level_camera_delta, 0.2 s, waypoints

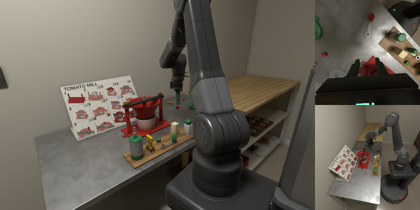R 105 329 905, 0 100 0, -13 0 -99, 46. Base. Camera 475, -2 36 93, 100 4 0

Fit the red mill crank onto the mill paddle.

R541531489501499499500 B500500500
